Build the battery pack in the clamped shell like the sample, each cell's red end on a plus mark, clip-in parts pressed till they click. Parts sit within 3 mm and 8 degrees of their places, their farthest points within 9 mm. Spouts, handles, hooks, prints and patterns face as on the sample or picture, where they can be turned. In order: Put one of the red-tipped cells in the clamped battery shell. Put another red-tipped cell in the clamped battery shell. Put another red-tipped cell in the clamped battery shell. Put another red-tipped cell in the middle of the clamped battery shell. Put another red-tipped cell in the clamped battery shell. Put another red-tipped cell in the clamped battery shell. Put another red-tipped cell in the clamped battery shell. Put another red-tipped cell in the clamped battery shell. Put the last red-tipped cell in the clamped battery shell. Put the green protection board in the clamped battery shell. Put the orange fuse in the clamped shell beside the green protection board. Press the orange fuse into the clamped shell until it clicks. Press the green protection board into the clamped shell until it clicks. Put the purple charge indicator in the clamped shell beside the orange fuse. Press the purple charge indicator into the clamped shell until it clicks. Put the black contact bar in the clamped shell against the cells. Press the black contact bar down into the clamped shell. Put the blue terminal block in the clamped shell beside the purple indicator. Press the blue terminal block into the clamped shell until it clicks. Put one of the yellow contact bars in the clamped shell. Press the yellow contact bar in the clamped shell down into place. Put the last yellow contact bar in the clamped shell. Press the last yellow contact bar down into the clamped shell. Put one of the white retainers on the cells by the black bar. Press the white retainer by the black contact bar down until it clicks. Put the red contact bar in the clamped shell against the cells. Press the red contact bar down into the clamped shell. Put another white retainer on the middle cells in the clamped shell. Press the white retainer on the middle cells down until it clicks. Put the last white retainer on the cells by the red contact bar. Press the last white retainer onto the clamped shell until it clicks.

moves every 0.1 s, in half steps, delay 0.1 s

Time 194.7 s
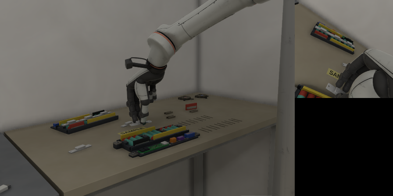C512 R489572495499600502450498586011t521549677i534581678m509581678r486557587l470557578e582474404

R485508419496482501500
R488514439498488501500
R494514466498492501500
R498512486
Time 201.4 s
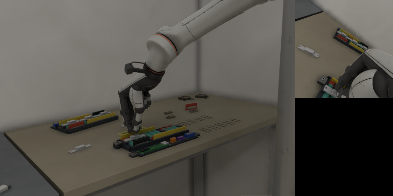C512 R486575480499600500439499579000t522562675i533572678m507568675r486560581l469559574e587473398

R533492555500504500500t499478502i501515501r500499505l501497509
R543496577500504500500i500514501m501514503r500499503
R551498589500504500500t500493501r500500503
R554498593500504500500i500503500r500500503
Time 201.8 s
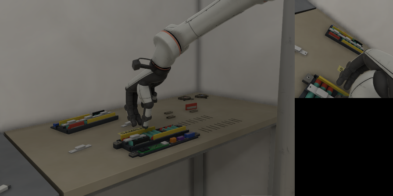C512 R492573491499600500441500580026t521542676i534589678m508590678r486558588l470555583e586473401

R554498593502504499500t500501500r500500503
R552498593502504499500t500501500r500500503
R552498593502504499500r500499502
R554498593502506499500r500499502
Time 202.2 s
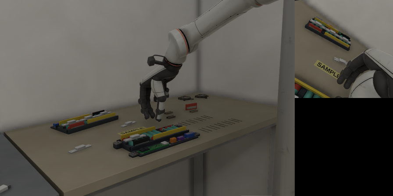C512 R503573511499600499443500582029t521541676i534592678m509592678r486558592l470555584e584475408

R553498591
R554500593502504501500
R552500593504506501500
R554498593504506499500
